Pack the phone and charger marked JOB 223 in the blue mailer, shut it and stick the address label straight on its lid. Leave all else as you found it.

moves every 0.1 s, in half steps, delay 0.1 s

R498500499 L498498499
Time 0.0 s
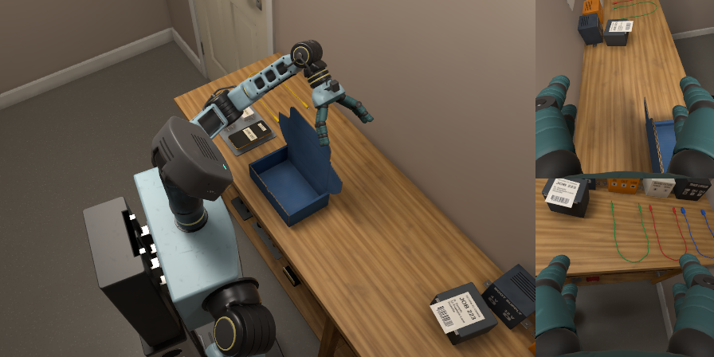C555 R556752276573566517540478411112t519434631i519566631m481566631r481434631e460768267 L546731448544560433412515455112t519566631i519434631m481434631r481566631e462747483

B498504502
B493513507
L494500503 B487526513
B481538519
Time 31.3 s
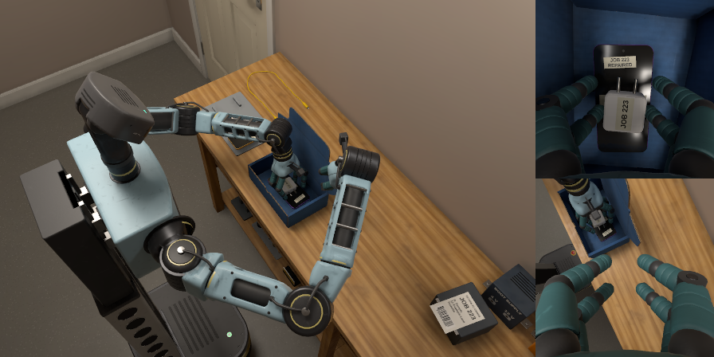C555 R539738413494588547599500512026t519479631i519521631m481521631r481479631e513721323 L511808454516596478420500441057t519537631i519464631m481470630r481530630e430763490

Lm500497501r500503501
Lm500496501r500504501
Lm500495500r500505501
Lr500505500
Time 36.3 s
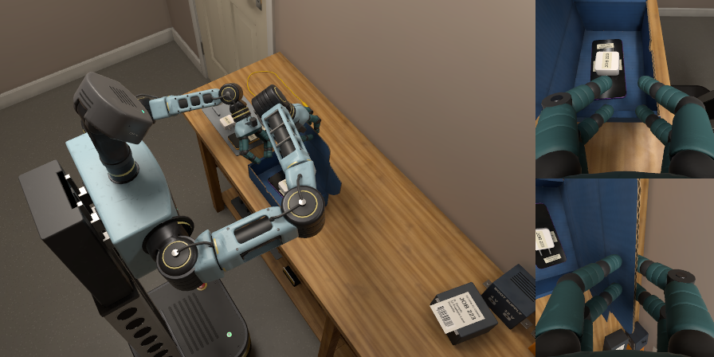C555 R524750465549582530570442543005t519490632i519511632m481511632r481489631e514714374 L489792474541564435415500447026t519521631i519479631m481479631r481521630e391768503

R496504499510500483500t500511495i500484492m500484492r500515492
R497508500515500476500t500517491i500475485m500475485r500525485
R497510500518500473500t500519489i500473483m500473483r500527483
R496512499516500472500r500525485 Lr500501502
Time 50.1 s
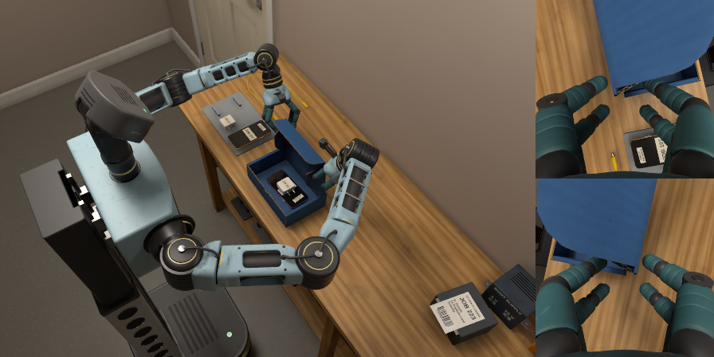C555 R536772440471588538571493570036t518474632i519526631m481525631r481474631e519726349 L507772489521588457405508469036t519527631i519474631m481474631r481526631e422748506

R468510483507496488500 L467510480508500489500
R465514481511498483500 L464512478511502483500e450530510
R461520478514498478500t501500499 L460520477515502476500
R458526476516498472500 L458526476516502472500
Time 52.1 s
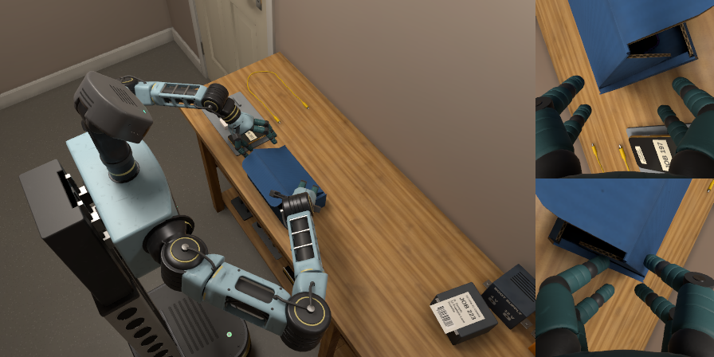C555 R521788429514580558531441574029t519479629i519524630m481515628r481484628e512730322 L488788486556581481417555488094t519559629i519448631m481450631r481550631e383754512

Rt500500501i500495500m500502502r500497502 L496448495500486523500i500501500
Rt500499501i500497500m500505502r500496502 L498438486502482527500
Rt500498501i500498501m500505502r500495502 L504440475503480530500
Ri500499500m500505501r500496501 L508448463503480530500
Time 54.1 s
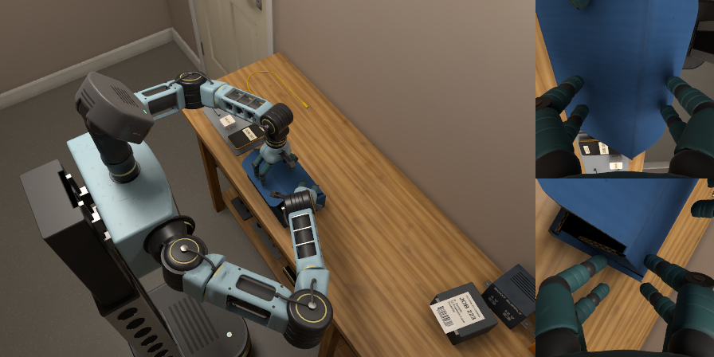C555 R521788429513581557530442575037t518474631i519527631m481526631r481474631e512730322 L499780451496600498415495448086t519551631i519449631m481449631r481551631e439738496

L490510497501502498500
Ri500497500 L485516494502504497500t500493500i500506500m500506500r500494500
R497500500i500496499 L483518492502504494500t500487500i500512500m500512500r500487500
L485518494504502491500t500500501i500512500m500512500
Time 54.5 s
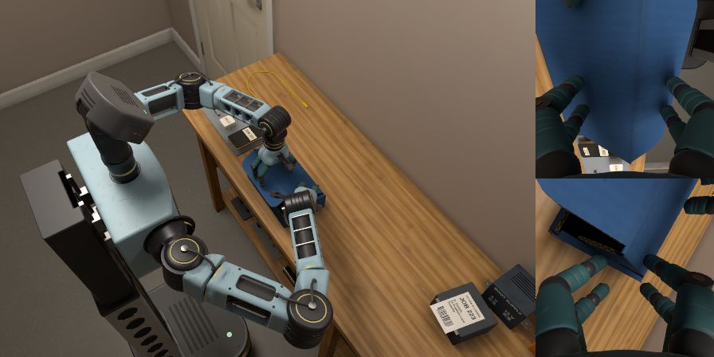C555 R521788429513581557530442575037t518474631i519527631m481526631r481474631e512730322 L497782450498600499414497449077t519546631i519453631m481453631r481547631e438739497

L491516498507502488500t500504500i500512500m500512500r500488500
R500498497 L496512502511500483500t500498500i500501500m500501500r500499500
R508492483501504498500i500501500 L500510503512500481500t500489499i500508500m500508500r500492500
R518484466501508498500t500501500i500501501m500499500 L500510503511500478500
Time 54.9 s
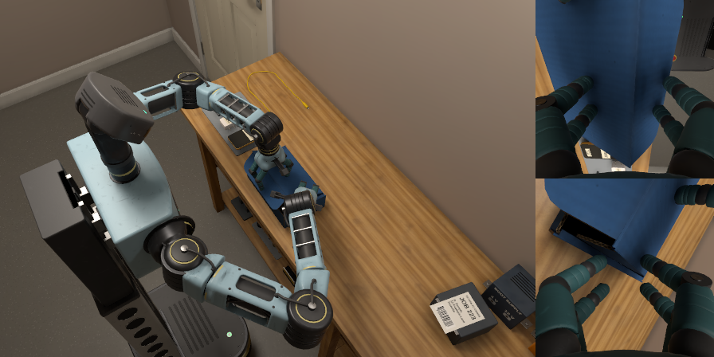C555 R521788429513581557530442576034t518474631i519524630m481526631r481474631e512730322 L497785450506600504414507450070t519546631i519459631m481459631r481542631e437740498

R525478451502514501500t500505499i500494499m500492498r500507499 L502510504511500478500t500492500i500507500m500508500r500491500
R528476446501518506500t500503500i500499500m500497500r500503500 L504508505512500481500t500494500i500507500m500507500r500491500
R527478445500526510500t500507499i500491498m500490498r500510498 L505508504511500483500t500496500
R524480448499532514500t500500501i500501501m500501501r500500501 L505506504509500484500
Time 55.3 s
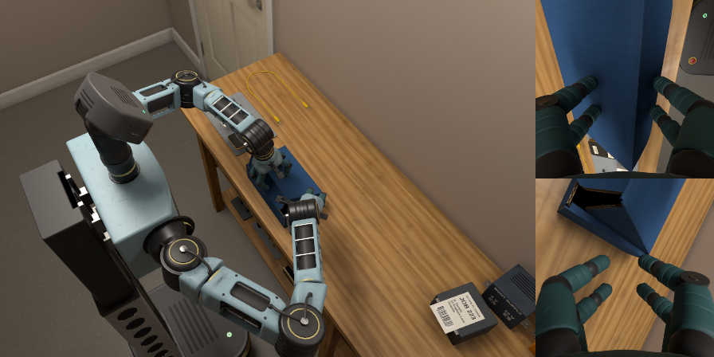C555 R526785420517581557538442572029t518477631i519522630m481521631r481477631e509729315 L498786451518598511416521451055t519537631i519465631m481465631r481536631e435740499

R522482451498536519500 L504506505509500484500
R522482454498536519500t500497500 L504504505508500486500
R523482453498536519500m500503500 L504504505508500486500t500495500i500507499m500507499r500491499
R527482448497538518500r500499500 L505504504508502486500t500493500i500508499m500508499r500491499
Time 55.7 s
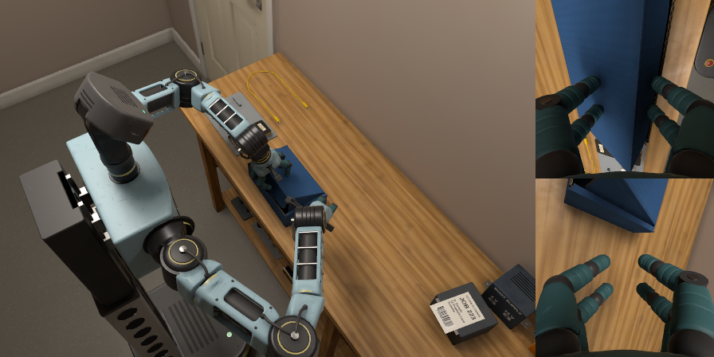C555 R531781409520583552561448560029t518477631i519522631m481522631r481478631e503726307 L499787452528594517418533453051t519534631i519468631m481468631r481533631e434740500

R538480436494538515500i500501500 L503506502507500488500
R551480426490534510500 L500508503506500489500t500495499r500493499
R564482418485528504500 L497510500503500492500m500505499
R573482417482520497500 L496514499
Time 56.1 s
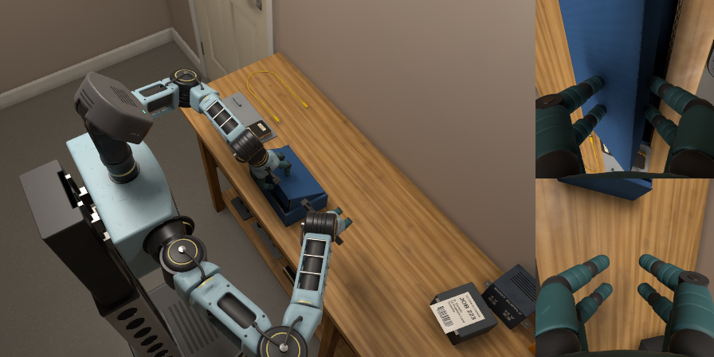C555 R540778396524587542577456547030t518477631i519523631m481523631r481477631e499725302 L500788452535591520421541454043t519530631i519471631m481471631r481529631e433741501

R578484416480516493500 L494514498496500505500
R580486418480512490500 L492514497492500514500t500498500i500503499m500503499r500496499
R580492415482512487500 L491512496487500520500t500499500i500501500m500501500r500499500
R578498414488512483500 L486512495485500526500t500501500i500499500m500499500r500501500
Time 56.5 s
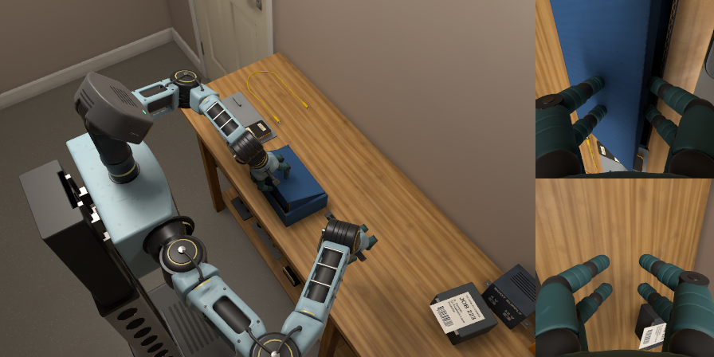C555 R555776380532590530579458545030t518477631i519523631m481523631r481477631e496724299 L499790451530594517419534453044t519530631i519470631m481470630r481530631e433741500

R576504410493512480500 L486514495483500529500t500503500i500497500m500497500r500503500
R573510410497512475500 L485514494481500531500t500505500i500496500m500496500r500505500
R570520408502512471500 L488516493483500529500t500512500i500486500m500486500r500513500
R567526408509512469500 L486516495483500525500i500486500m500486500
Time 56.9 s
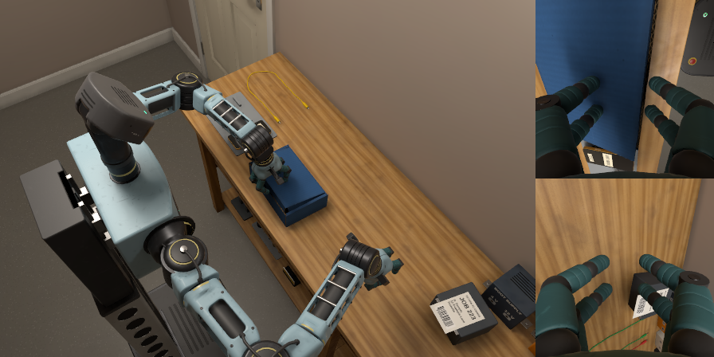C555 R569778363546585525575448540030t518477631i519523631m481523631r481477631e491724295 L496793450512599507414514450056t519536631i519464631m481464631r481535631e435742499

R564532406513510467500 L488516496488500519500t500508500i500486500m500486500
R565536408514510465500 L488516496492500514500i500490499m500495500
R564544416514514465500 L491516496
R562552429512518471500 L492514497i500495500m500503500
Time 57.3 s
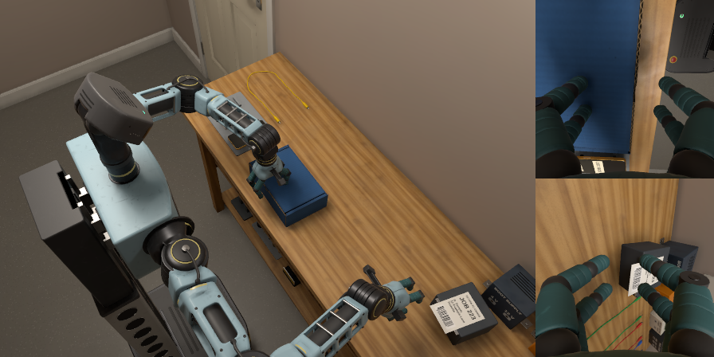C555 R582784346564572527566431529031t518477631i519523631m481523631r481477631e485723291 L494795449503600502414504450076t519544631i519452630m481452630r481543631e435744498

R552552452509518479500 L492510497i500498500
R538546473504514488500 L491504498i500502501m500506501
R520530490502508494500 L491496498i500504501m500507501
L493484500498500503500i500506501m500508501
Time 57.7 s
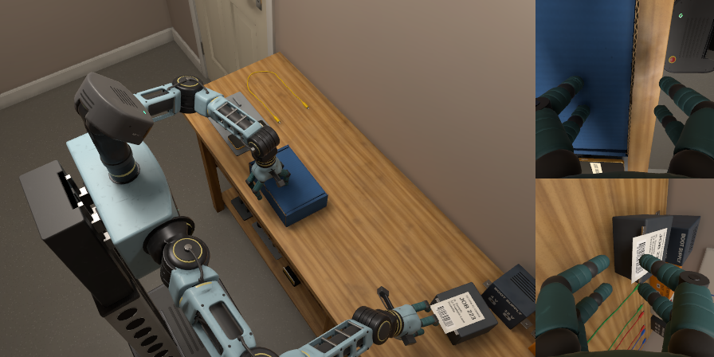C555 R591792339572565524561424521031t518477631i519523631m481523631r481477631e489725293 L494796448503600502414504450078t519544631i519450630m481452630r481543631e435744498

R499502502501502498500 L490466507493496500500i500507501m500508501
L487450520488490493500t500493500i500506500m500507500r500493500
L487444540484482485500t500487500i500512500m500512500r500487500
L492444557481478483500t500487500i500512500m500512500
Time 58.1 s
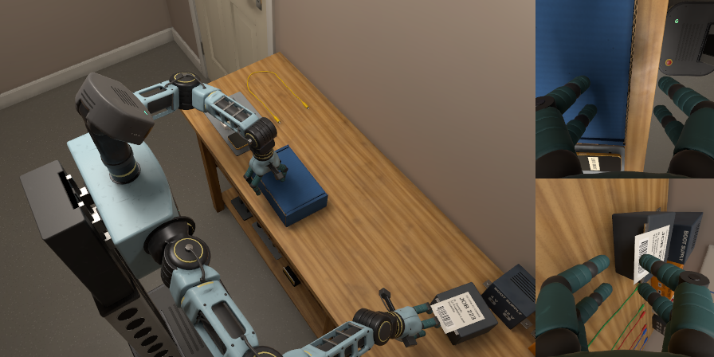C555 R591793339573564524561423520031t518477631i519523631m481523631r481477631e489725294 L492788451507600496417504445064t519538631i519458631m481461631r481539631e430742503

L500456573479476481500t500488500i500512500m500512500r500488500
L509470584477476480500t500488500i500512500m500512500r500488500
L514480591477474480500t500489500i500512500m500512500r500488500
L516484595477474480500t500496500i500512500m500505500r500493500
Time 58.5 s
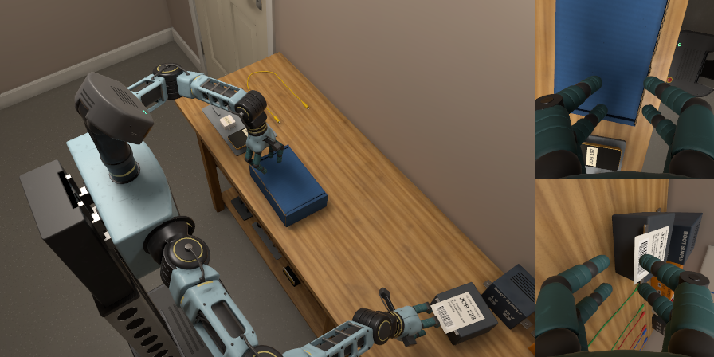C555 R591793340573564524561423520031t518477631i519523631m481523631r481477631e489725294 L494782463519597486425505434039t519525631i519470631m481473631r481527631e420741510

L516486595479474479500t500496500i500505500m500506500r500495500
L517486593479474479500i500506500m500503500r500497500
L516486588480476480500t500496499i500505498m500507498r500494498
L514486578483480482500t500499500i500503500m500501500r500498500
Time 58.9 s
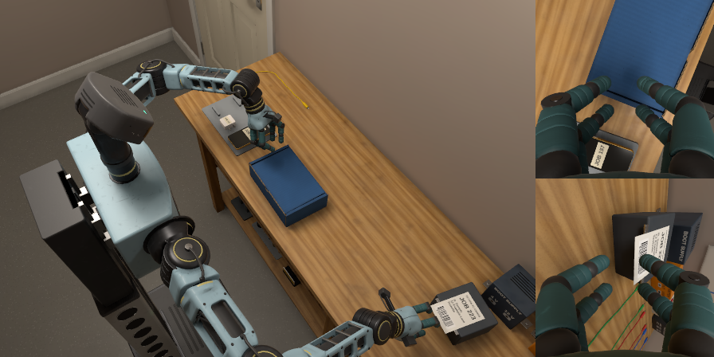C555 R591793340573564524561423520031t518477631i519523631m481523631r481477631e489725294 L498779480534591476438503422025t519520631i519479631m481480631r481520631e408742515

L509490557487484488500t500495499i500508498m500509498r500492498
L507494538492490491500t500501501i500499501m500499501r500502501
L501498518496494495500t500501501i500499501r500502501
Li500497501m500496501
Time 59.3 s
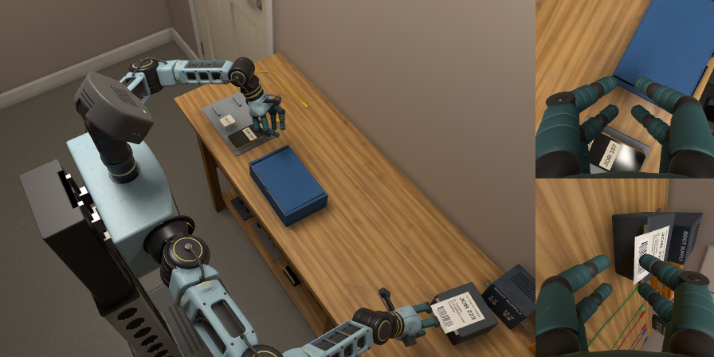C555 R591793340573564523561423520031t518477631i519523631m481523631r481477631e489725294 L500778490543586473446501416020t519518631i519482631m481484631r481517630e401742516

Lt500501500
L497498500
hold
R502498501
R514500505
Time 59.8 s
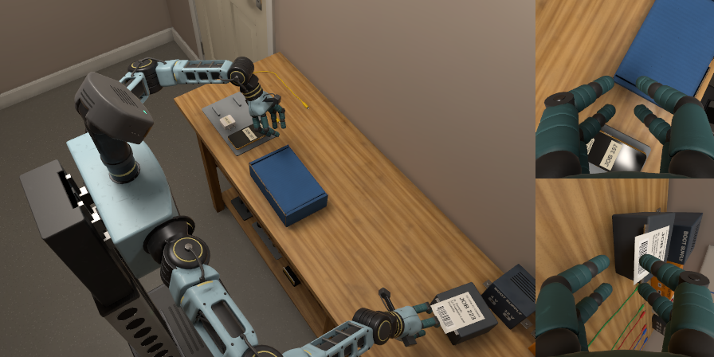C555 R591793340573564523561423520031t518477631i519523631m481523631r481477631e489725294 L500778491544586473446501416022t519519631i519481631m481481631r481519631e401742516

R530502510
R540504513
R545504514
R540502513
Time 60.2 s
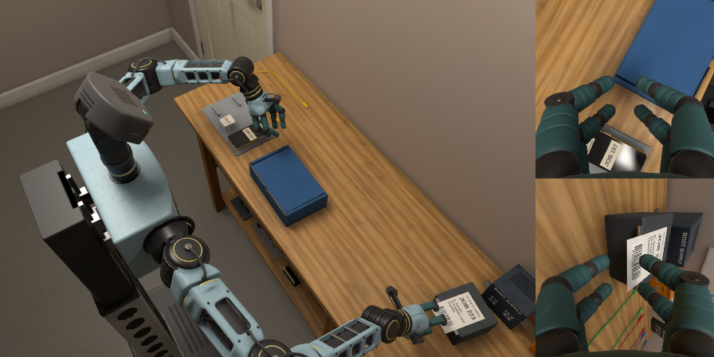C555 R597794341573564524561423520031t518477631i519523631m481523631r481477631e493727296 L500778491544586473446501416022t519519631i519481631m481481631r481519631e401742516

R534500511
R521500509
hold
hold
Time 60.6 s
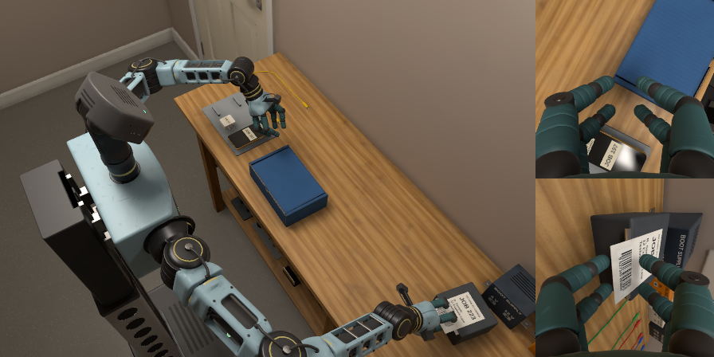C555 R603795343573564524561423520031t518477631i519523631m481523631r481477631e498729301 L500778491544586473446501416022t519519631i519481631m481481631r481519631e401742516

hold
hold
Rt500504500i500494500m500495500r500505500
hold
Rt500504500r500505500
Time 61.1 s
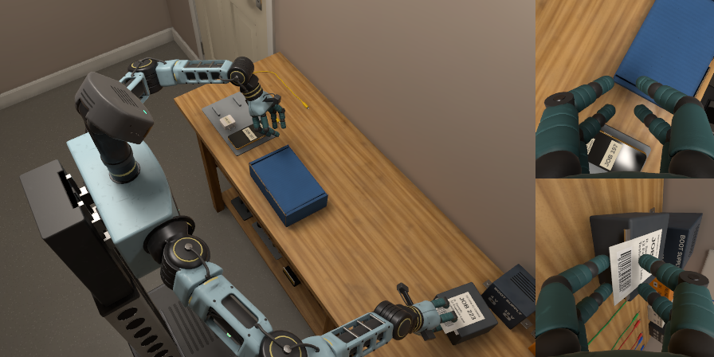C555 R603795343573564524561423520025t518479631i519520631m481520631r481480631e498729301 L500778491544586473446501416022t519519631i519481631m481481631r481519631e401742516

Rt500504500i500494500m500495500r500506500
Rt500504500i500494500m500495500r500505500
Rt500504500i500494500r500505500
Rt500504500i500494500m500495500r500505500
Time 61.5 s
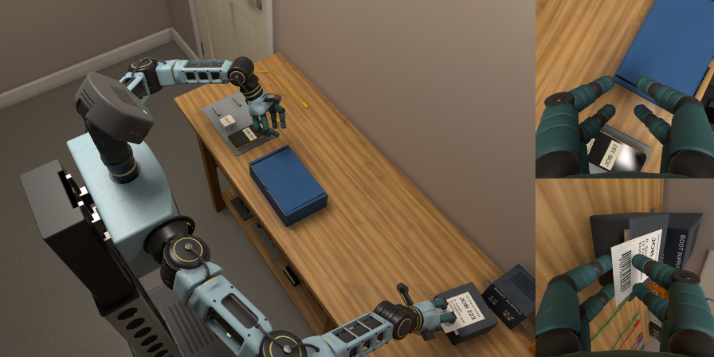C555 R603795343573564524561423520014t518484631i519514631m481515631r481485631e498729301 L500778491544586473446501416022t519519631i519481631m481481631r481519631e401742516

Rt500504500i500494500m500495500r500505500
Rt500504500i500494500r500505500
Rt500504500i500494500m500495500r500505500
Rt500504500m500495500r500506500
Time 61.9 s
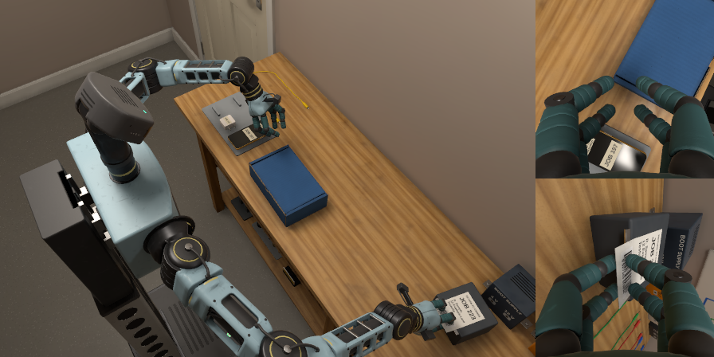C555 R603795343573564524561423520003t518488631i519507631m481511631r481491631e498729301 L500778491544586473446501416022t519519631i519481631m481481631r481519631e401742516

Rt500504500
Rt500504500i500499499m500495500
Rt500505500m500501500r500502499
Rt500505500
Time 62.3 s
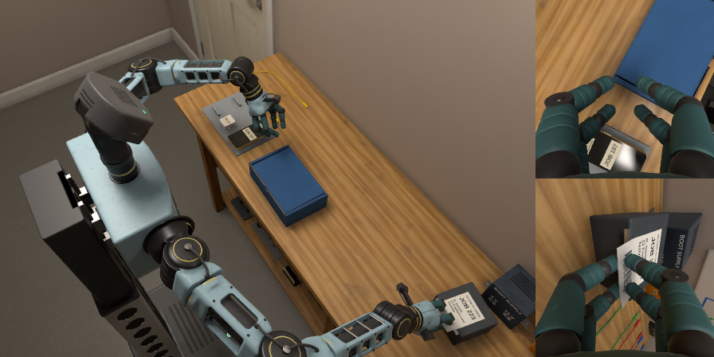C555 R603794343573564524561423520001t518491631i519508632m481508632r481492632e498729301 L500778491544586473446501416022t519519631i519481631m481481631r481519631e401742516

R500498500499500502500t500502499i500492497m500494498r500507497
Ri500490497m500492497r500507497
Rt500501498
Ri500492497
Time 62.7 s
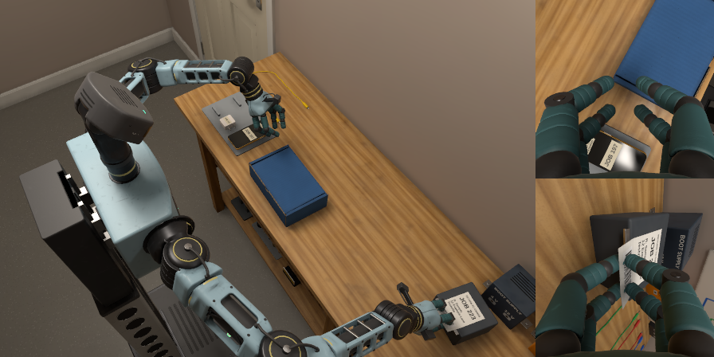C555 R603794343573565523562424520000t518492631i519507632m481508631r481493632e498729301 L500778491544586473446501416022t519519631i519481631m481481631r481519631e401742516

R497500500m500494498
Rt500503499m500495498
hold
R497496500
